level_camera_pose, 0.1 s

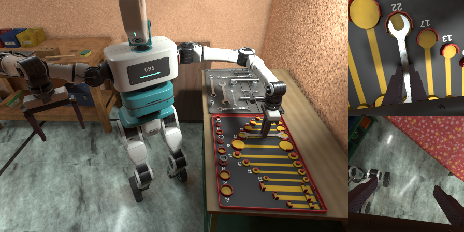R -444 529 596, 0 100 0, -90 0 -43, 128. L 402 757 773, 0 100 0, 8 0 100, 14. Base. Camera 787, -3 63 78, 100 5 0
R389632399500600500410500457128 L601689443500600500508500600014 B500500500

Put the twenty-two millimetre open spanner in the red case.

L600689443500600500508500600029
